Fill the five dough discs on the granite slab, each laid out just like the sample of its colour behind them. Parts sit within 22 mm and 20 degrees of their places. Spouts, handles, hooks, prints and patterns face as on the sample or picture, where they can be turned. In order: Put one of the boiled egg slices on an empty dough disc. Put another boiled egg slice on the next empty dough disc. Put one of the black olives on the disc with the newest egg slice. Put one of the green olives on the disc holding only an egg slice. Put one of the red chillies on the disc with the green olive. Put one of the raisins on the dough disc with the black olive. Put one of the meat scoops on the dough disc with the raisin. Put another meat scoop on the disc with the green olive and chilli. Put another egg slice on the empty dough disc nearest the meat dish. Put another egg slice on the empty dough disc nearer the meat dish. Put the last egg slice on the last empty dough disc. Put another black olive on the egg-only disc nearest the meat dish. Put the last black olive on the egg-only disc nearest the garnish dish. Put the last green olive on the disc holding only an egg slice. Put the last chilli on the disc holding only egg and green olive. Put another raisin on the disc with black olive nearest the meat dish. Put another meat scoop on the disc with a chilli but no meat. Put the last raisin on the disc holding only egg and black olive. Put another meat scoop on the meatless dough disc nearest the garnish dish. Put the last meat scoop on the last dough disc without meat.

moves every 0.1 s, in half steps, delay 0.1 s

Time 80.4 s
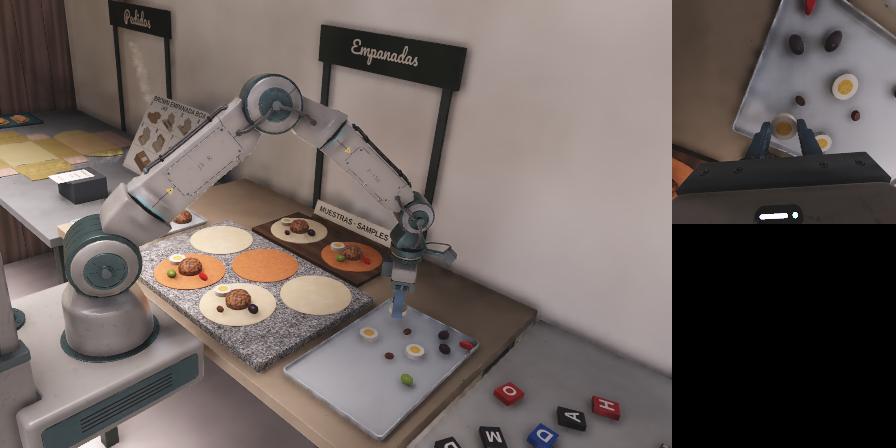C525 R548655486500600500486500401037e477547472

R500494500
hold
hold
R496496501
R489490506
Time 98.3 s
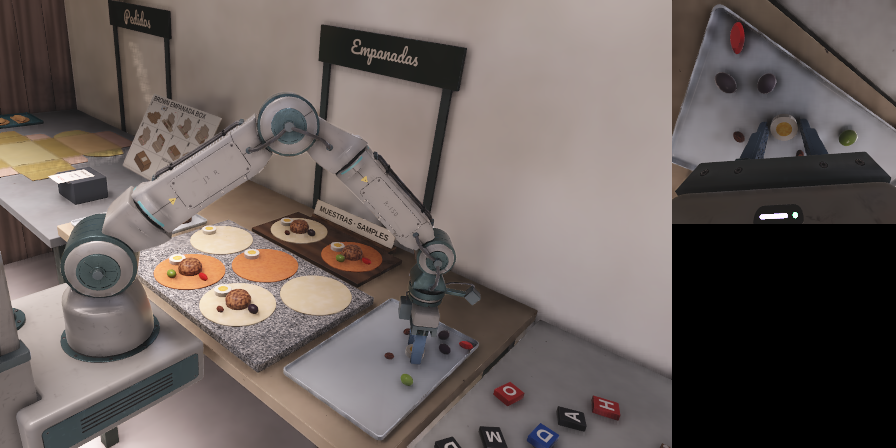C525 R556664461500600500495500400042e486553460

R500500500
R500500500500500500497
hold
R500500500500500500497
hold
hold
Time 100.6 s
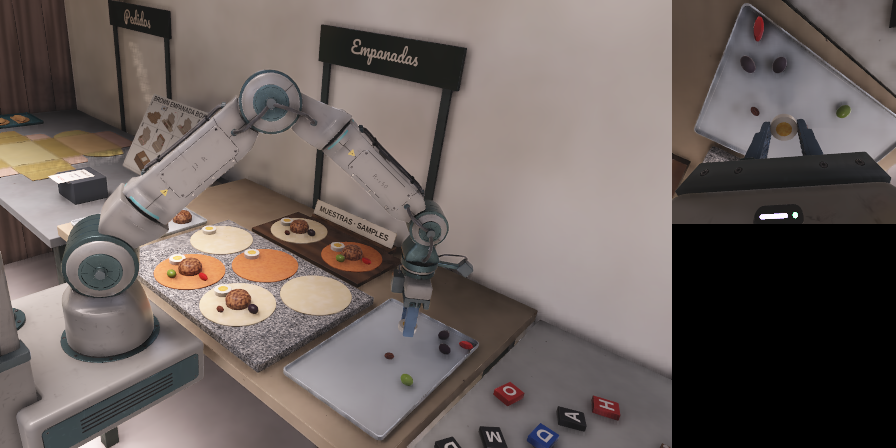C525 R547652468500600500495500400037e476543463

R418498568
R415500571
R415500571
R414498569
R414498569500500500500
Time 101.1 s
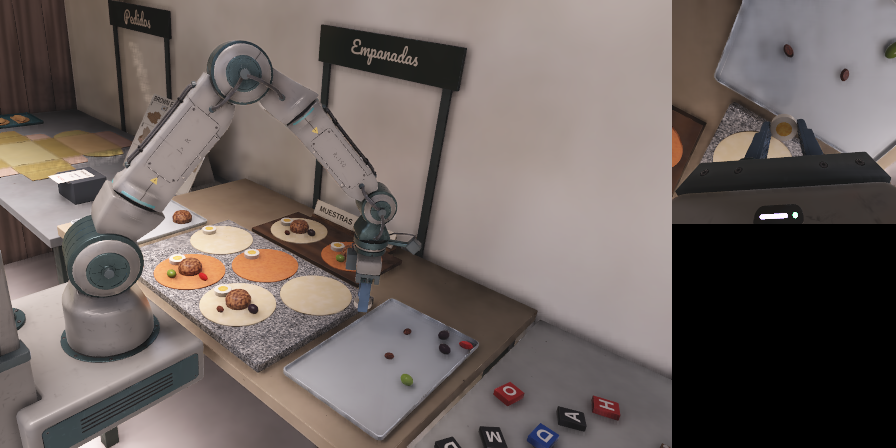C525 R524652486500600500495500400037e462534470

R415500571
R415500571
R416500568
R423506564
R433516556
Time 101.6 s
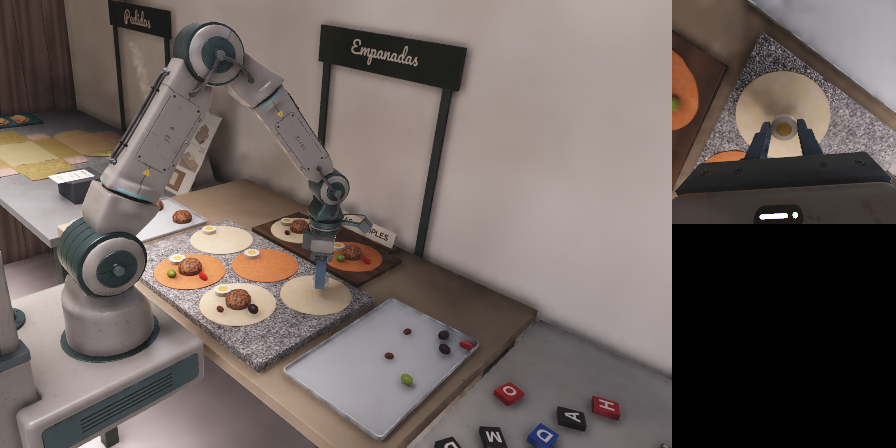C525 R502652505500600500495500400037e449530477

R452526538
R470530523
R487526511
R495518504
R500512500
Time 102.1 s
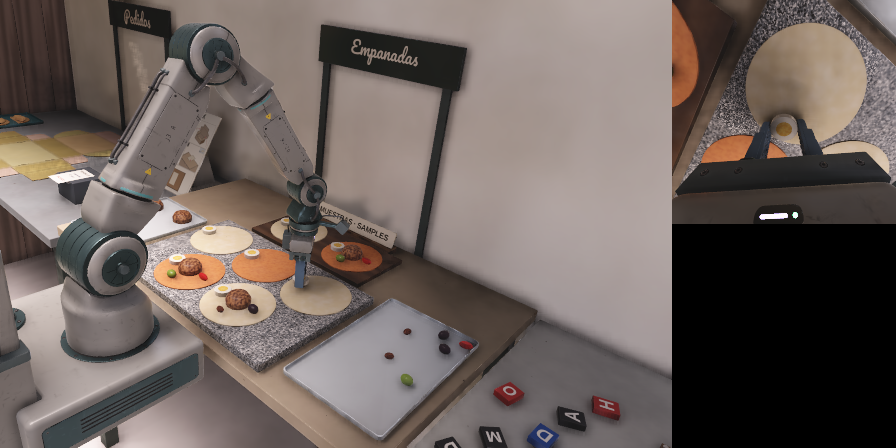C525 R494659511500600500495500400037e448532482

R500506500500500500511
hold
hold
hold
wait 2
R502490499
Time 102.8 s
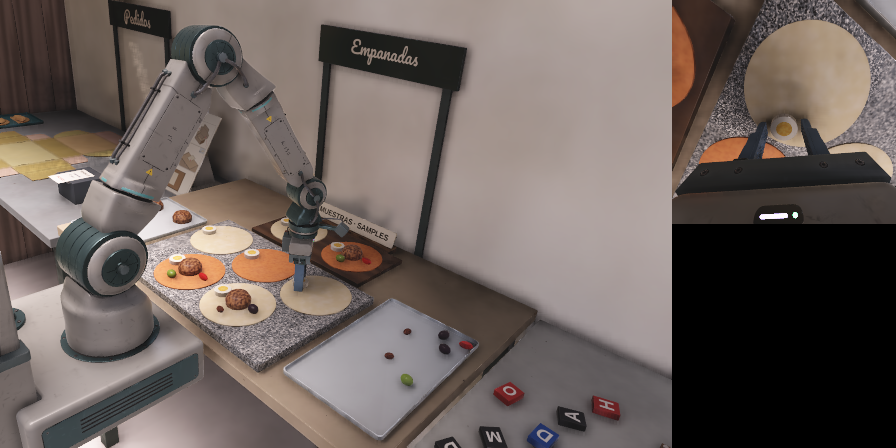C525 R494660511500600500495500400048e449532482

R504480499
R513470493500498500500
R528468488500494500500
R550476478500490500500
R568488469500488500484
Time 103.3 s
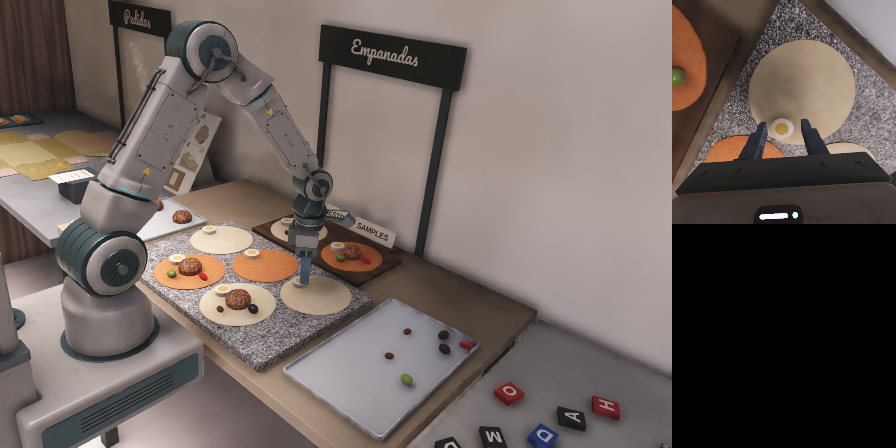C525 R500653508500600500499500400048e449530478

R582496462500488500500
R591500459500486500500
R595502457500486500500
R597502457500486500500
R596500455500486500500
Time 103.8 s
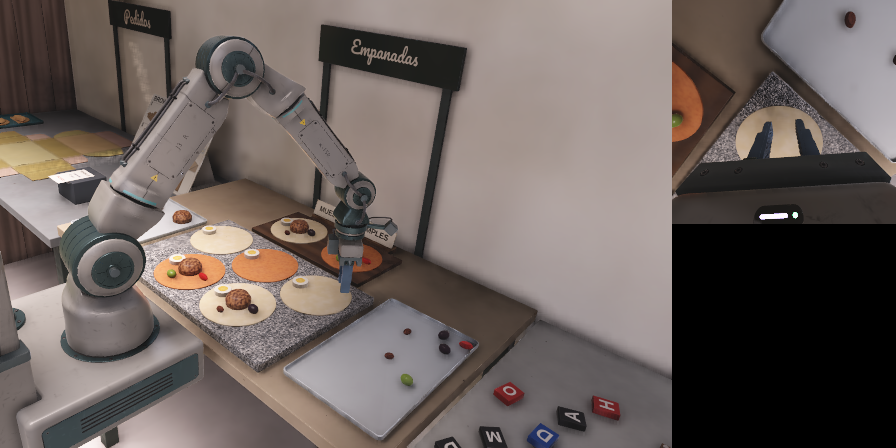C525 R524652497500600500512500401032e463537474

R595500456500488500500
R595500457500488500500
R595500457499486498500
R596502455501486497500
R595502456502488499500
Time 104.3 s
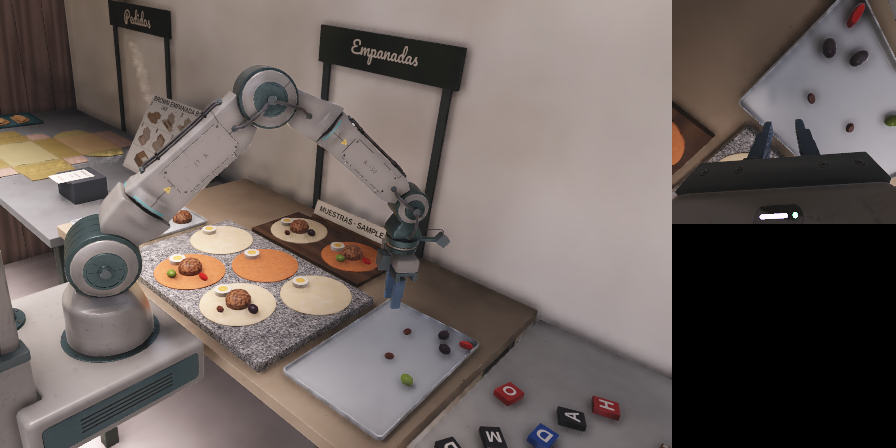C525 R550652486500600500524500403032e478547469

R593504458500488500500
R587506463500486500500
R570508469499488498500
R553508475499490498500
R531504487
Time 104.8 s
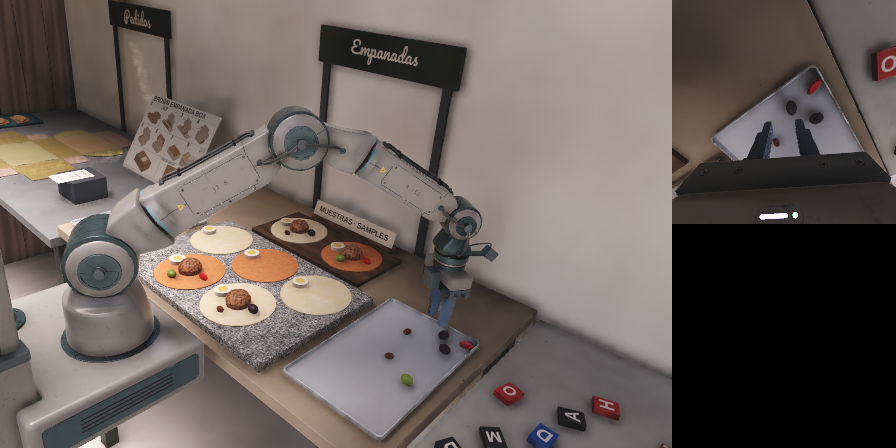C525 R571654476500600500535500406032e492562463

R516502492500496500500
R506500498
hold
hold
hold
R500508500
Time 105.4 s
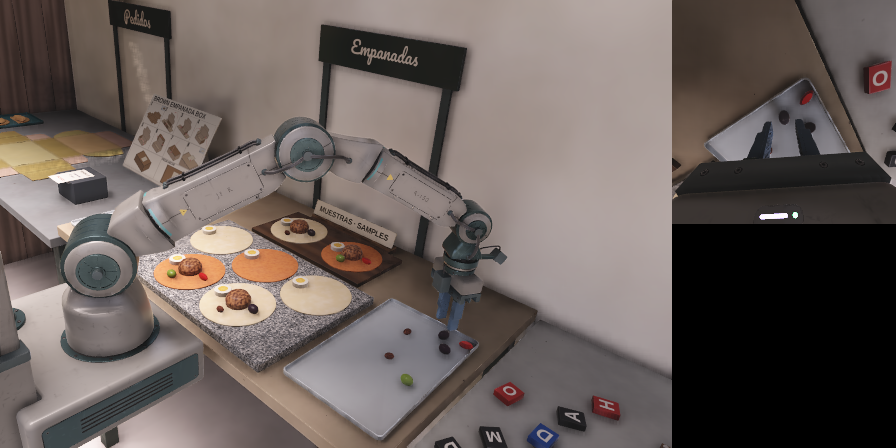C525 R573654475500600500537500407032e493564463

R500518500
R500528500
R501532502502500499497
R501530502502500499496
R500526500500500500497
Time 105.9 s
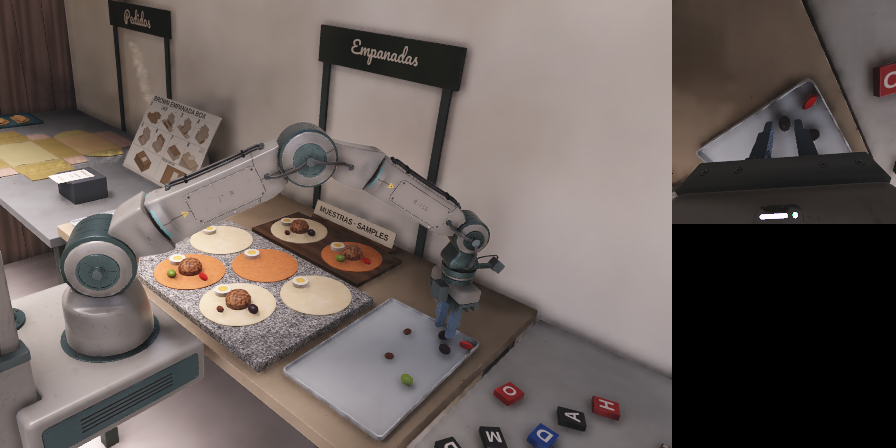C525 R574661476500600500537500407028e495567463

R498518501
R498510501
hold
hold
R500500500500500500497
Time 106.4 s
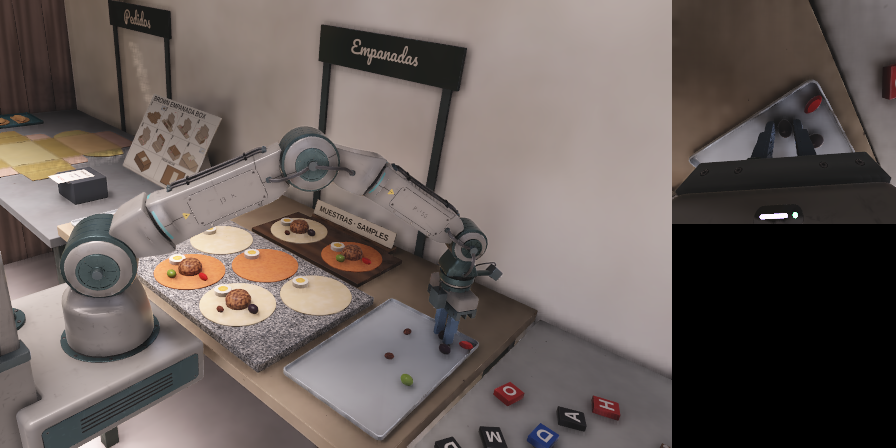C525 R573664476500600500537500407026e495568463

R500500500500500500496
hold
R500500500500500500497
hold
R500498500500500500497
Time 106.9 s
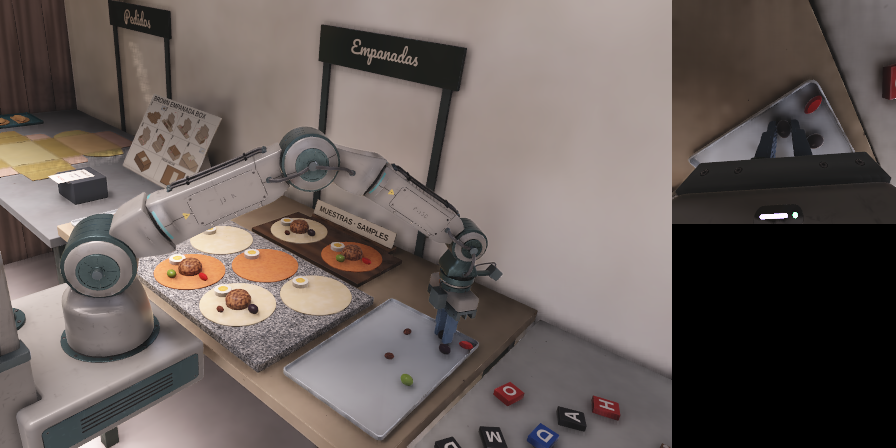C525 R573664476500600500537500407018e495568463

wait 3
R500492500
R500484500
R500468500
R500460500
R500462500
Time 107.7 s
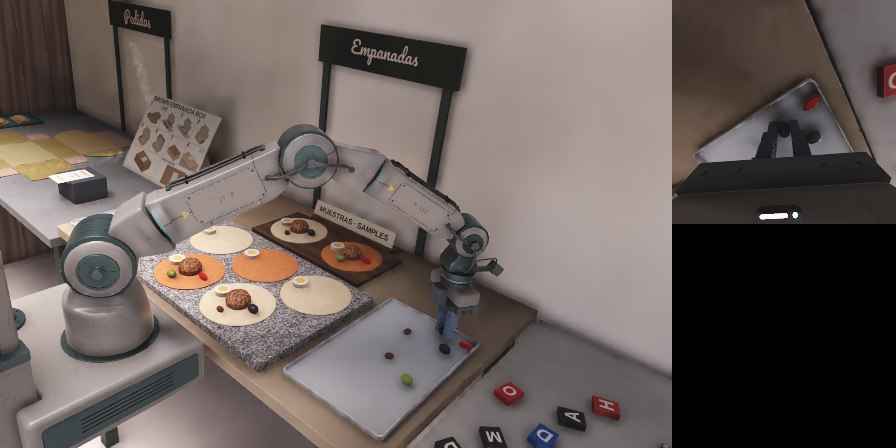C525 R573659476500600500537500407018e494565463

R500470500
R500484500
hold
hold
R496496501500502500500
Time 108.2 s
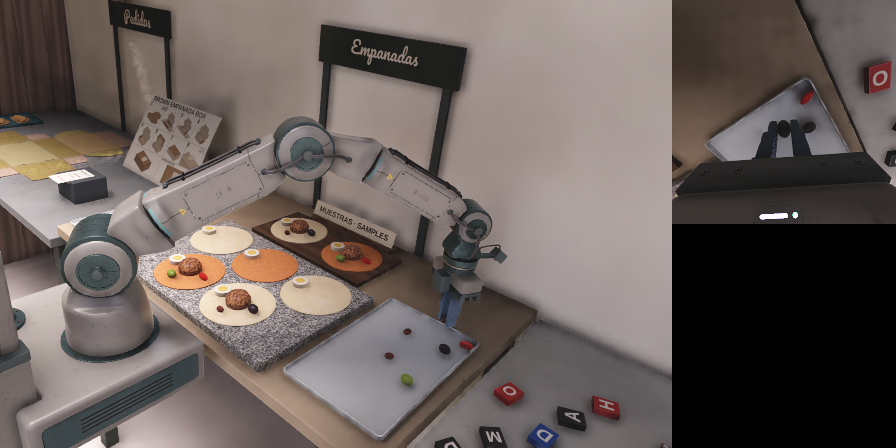C525 R573654476500600500537500407018e493564463

R491490505500504500500
R476488515500510500500
R457490528499514498500
R436494540499518498500
R420498550500520500500
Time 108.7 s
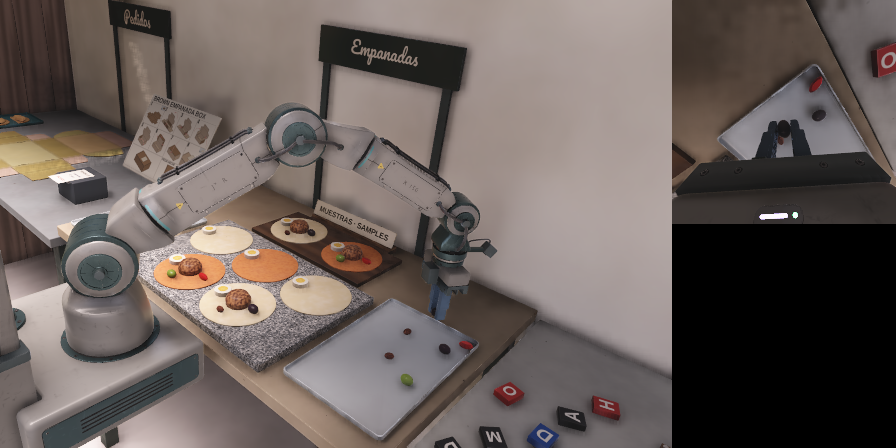C525 R564652481501600500527500404018e486555466

R411500555500522500500
R408498556500522500500
R408498556500522500500
R408498556501522502500
R408500556499520503500
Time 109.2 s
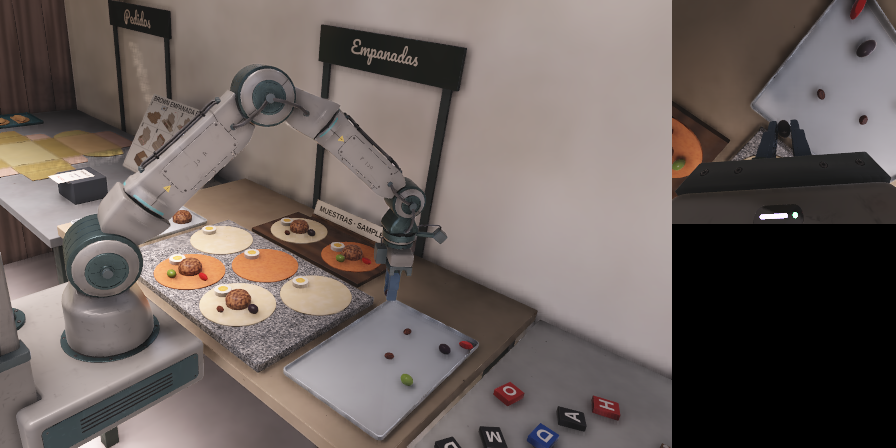C525 R540652496501600500506500400018e471543475

R408498556498520501500
R408498556500522500500
R408500556500522500500
R409500556500522500500
R410500558500522500500
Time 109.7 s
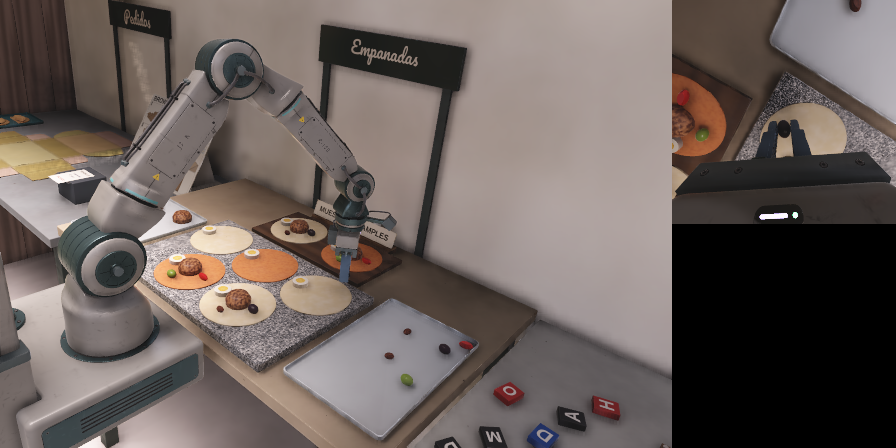C525 R515652511501600500486500401018e455536482

R408498556501520502500
R408500556501520502500
R408500556500522500500
R408500556500522500500
R409498556500522500500
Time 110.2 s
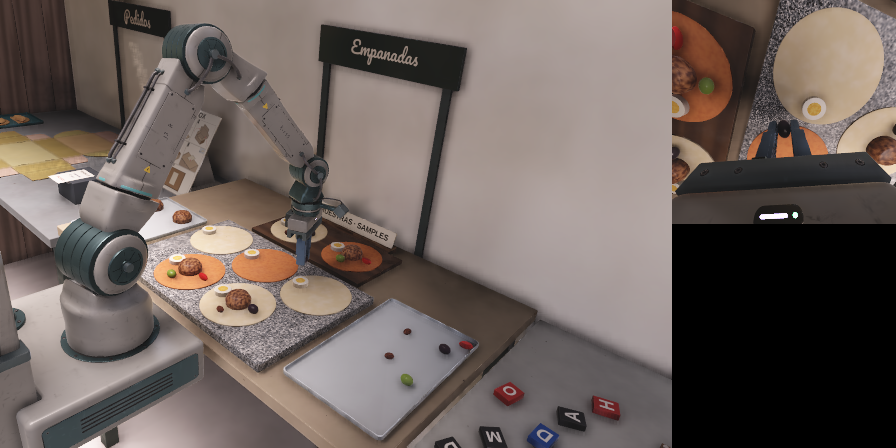C525 R489652527500600500467500406018e441532488

R409500556500522500500
R408500558500520500500
R408500556500520500500
R409500556501522502500
R411502555501522502500
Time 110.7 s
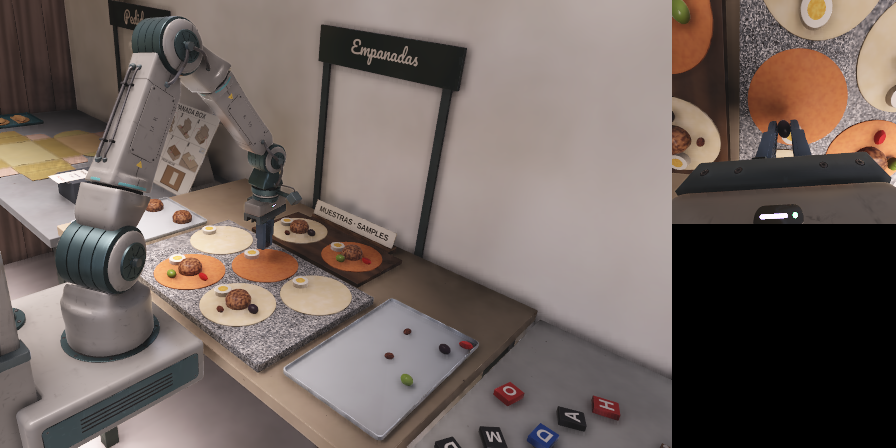C525 R465652542500600500448500414018e427531493

R418508550500520500500
R430516542500520500500
R451524530500516500500
R473530518500510500500
R488526508
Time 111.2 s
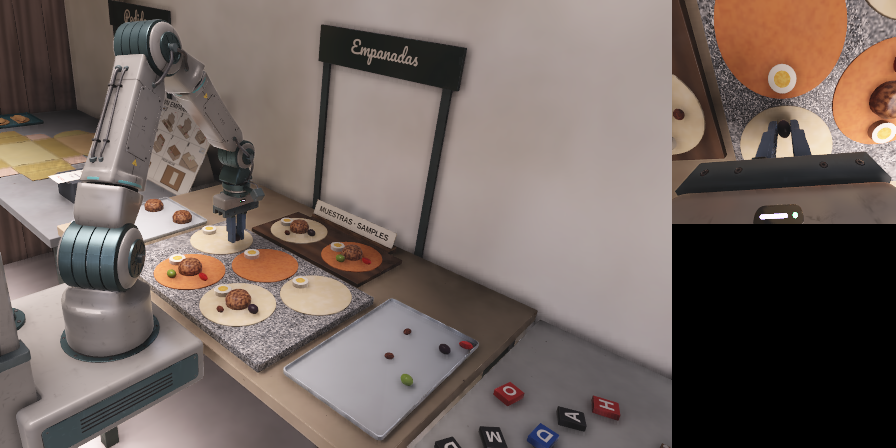C525 R448657552500600499436500424018e418535500

R494518502
R500510500500502500500
R500506500500502500511
R500502500
hold
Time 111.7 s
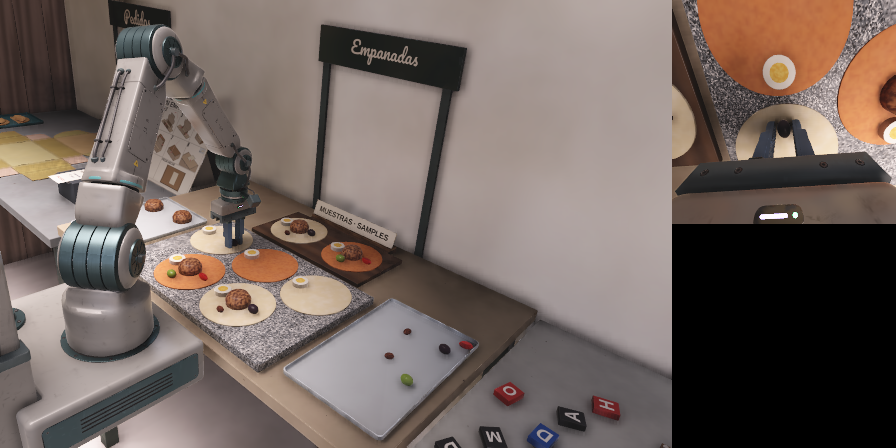C525 R448660552500600500434500424029e418536501

hold
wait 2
R500488500
R502476499
R508466493
R521462486
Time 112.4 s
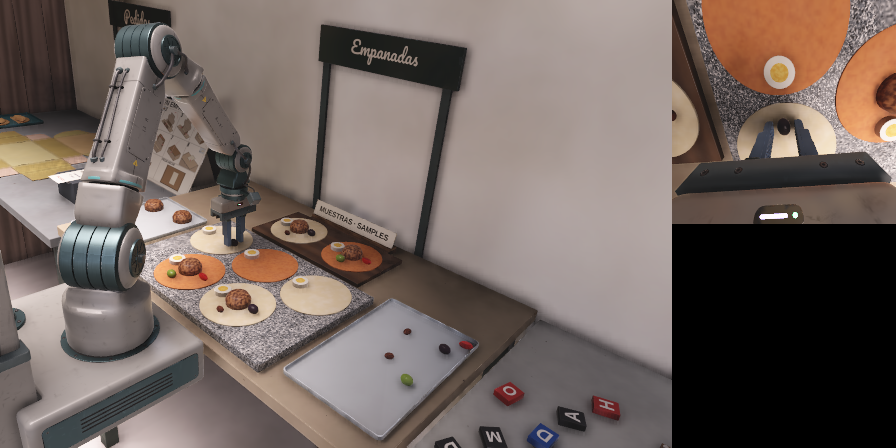C525 R448656552500600500435500424029e418534499

R540472471
R557486458500500500503
R574496446500502500500
R587498439
R591500434
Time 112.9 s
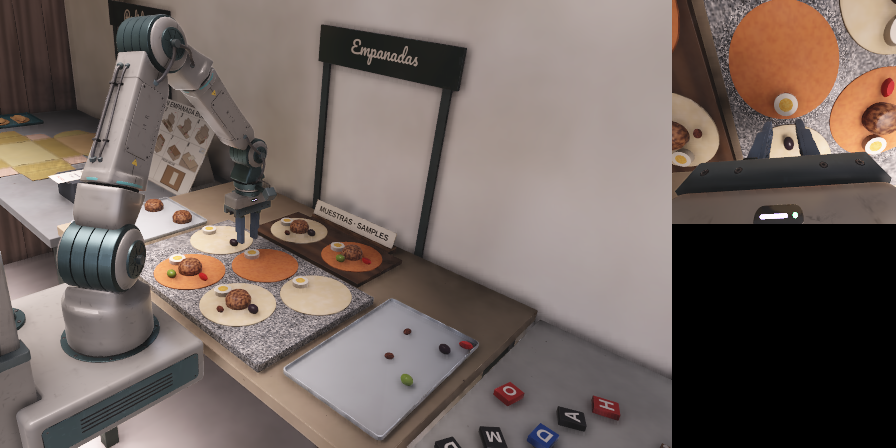C525 R463651542500600500434500425032e425531492

R591500434
R591500434500502500500
R591500434
R592500435
R590500436500502500500
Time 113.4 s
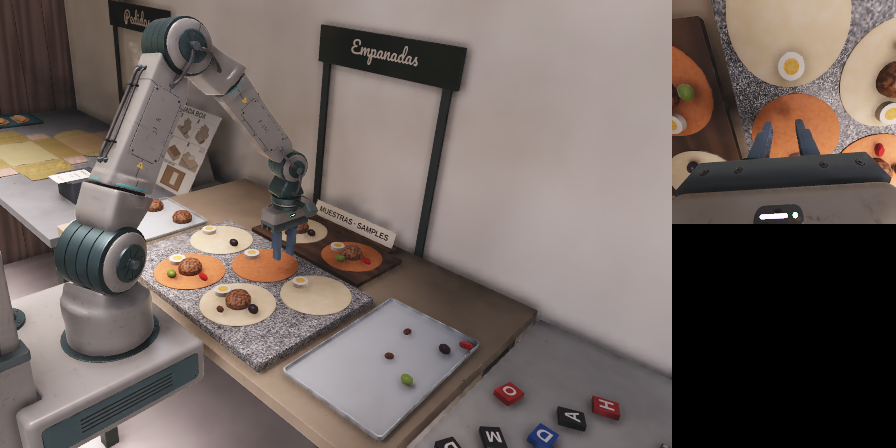C525 R487651524500600500433500426032e438531487

R590500436
R589500434
R591500434
R591500434500502500500
R592500435
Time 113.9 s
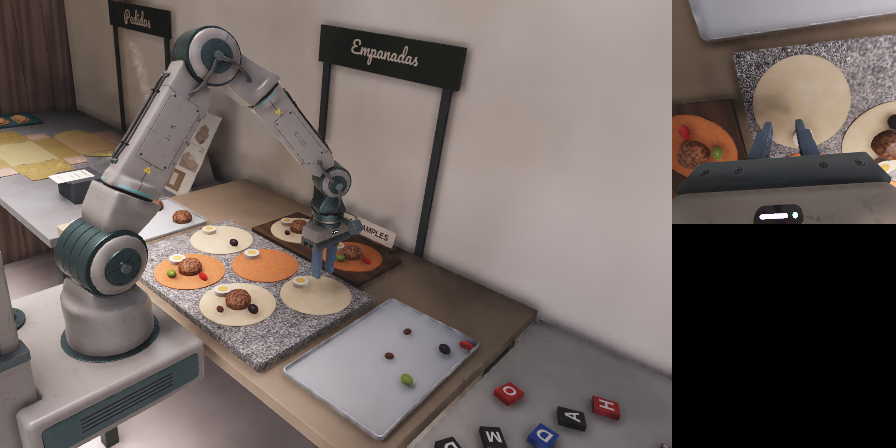C525 R512651506500600500432500426032e453535483

R590500436
R589500434
R591500434500502500500
R592500435
R592502435
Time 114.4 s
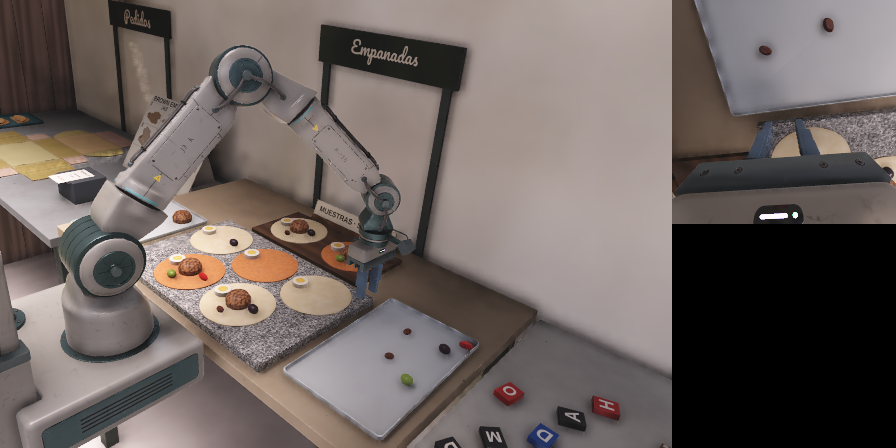C525 R537651489500600500431500427032e468542478

R589502434499502498500
R589502434
R588504437
R585510440500502500500
R571514449
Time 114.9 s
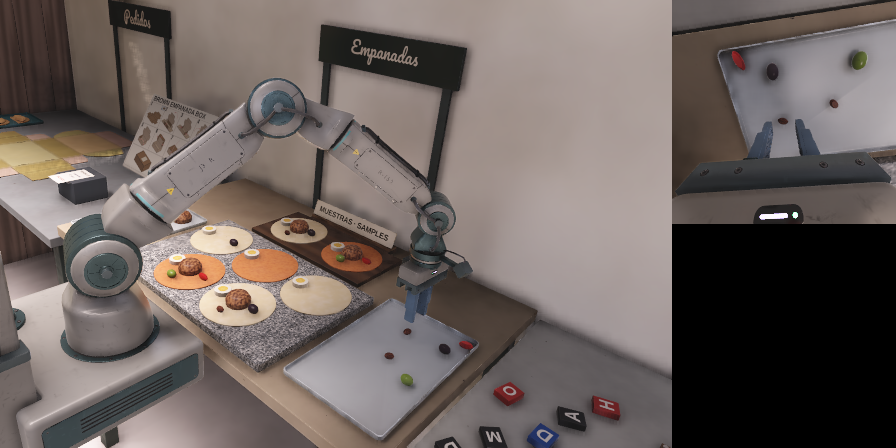C525 R561652471500600500431500428032e485555470

R554514462
R532508476
R515504488
R505500496
hold
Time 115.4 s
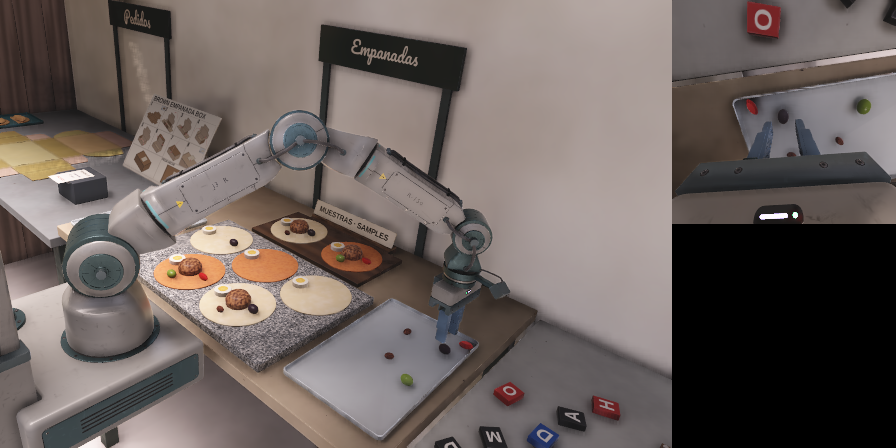C525 R571654464500600500430500428032e491562466

hold
R500508500
R500518500
R502528499
R502532499500500500497
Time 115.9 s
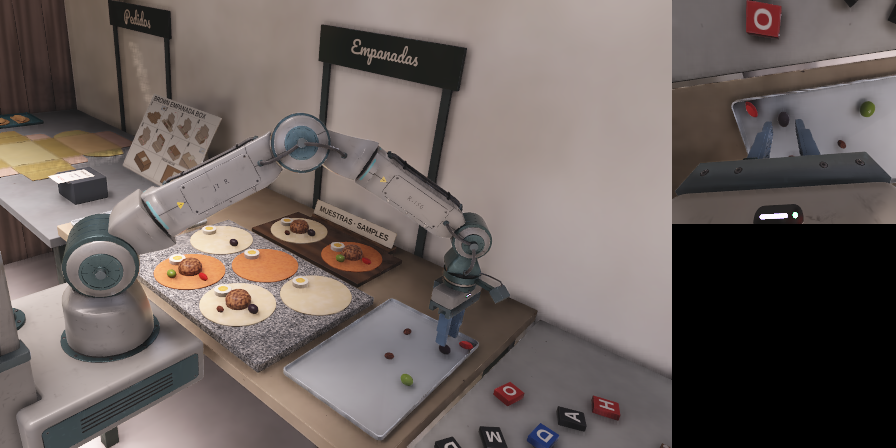C525 R572657464500600500430500428032e492564466

R500532500500500500496
R498526501
R500516500500500500497
R500510500
hold
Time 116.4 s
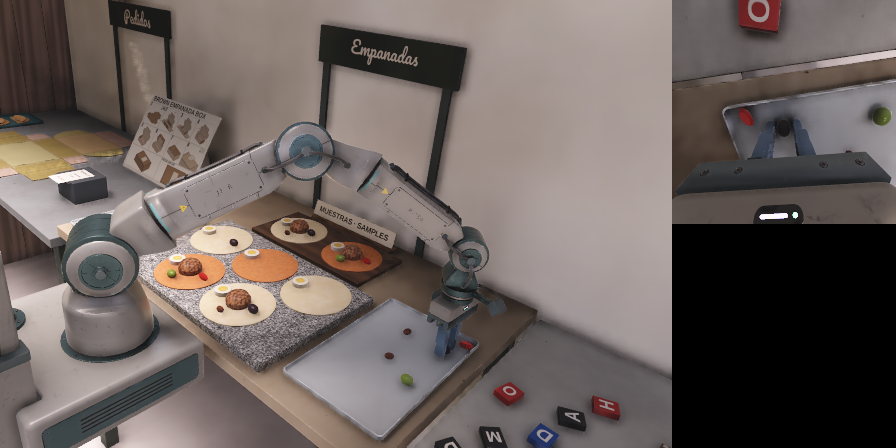C525 R572664463500600500430500429025e493566466

hold
R501500502500500500497
R501500502500500500496
R500500500
R499498498500500500497
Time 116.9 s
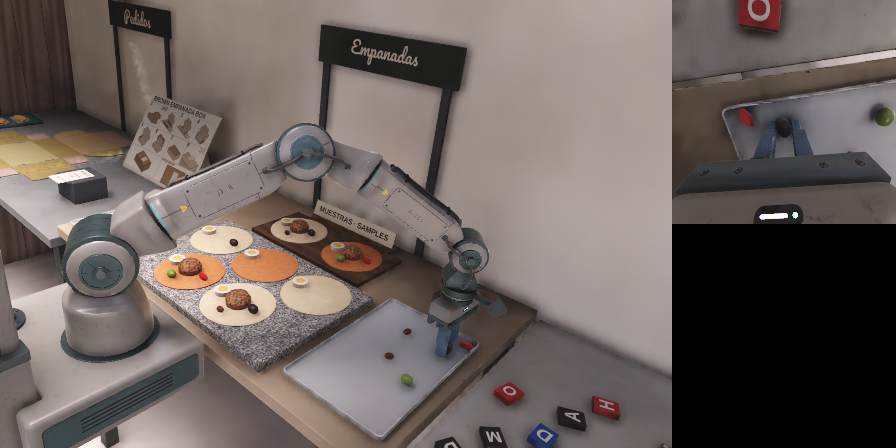C525 R572664464500600500430500429021e494567466

hold
R500500500
R500500500500500500497
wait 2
R500492500
R500482500
R500468500
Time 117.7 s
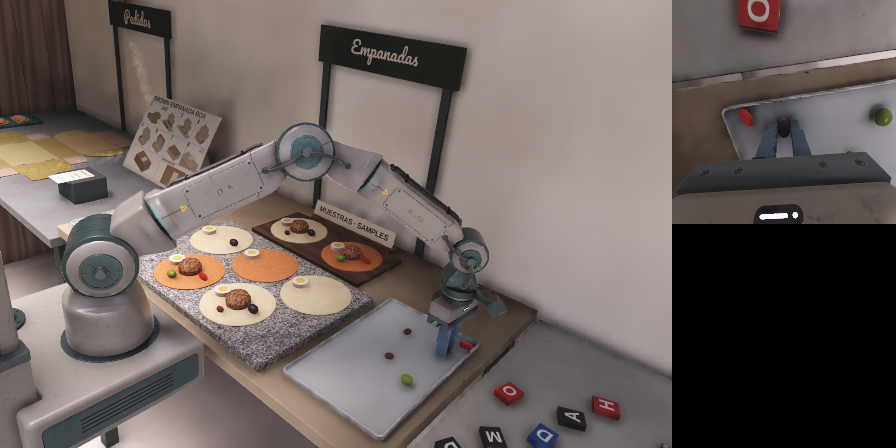C525 R572663463500600500430500429018e493566466

R500460500
R501462502
R500470500
R500484500
hold
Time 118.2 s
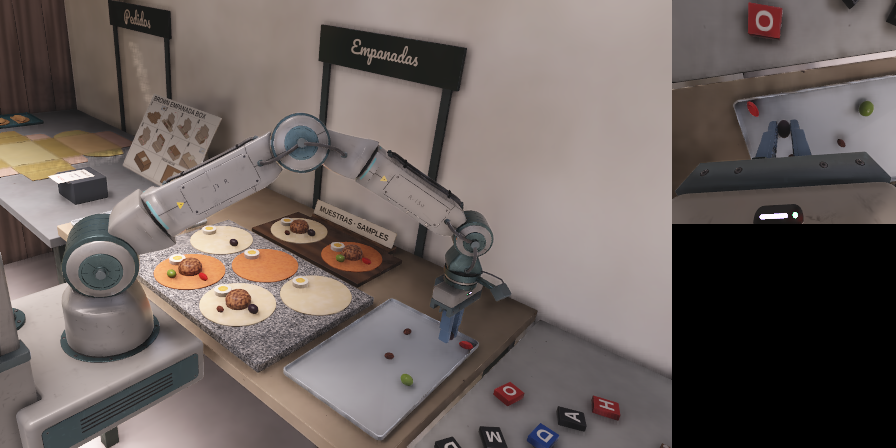C525 R572654464500600500430500429018e491562466

hold
R496496501
R489490506
R471490515
R453492523500498500500
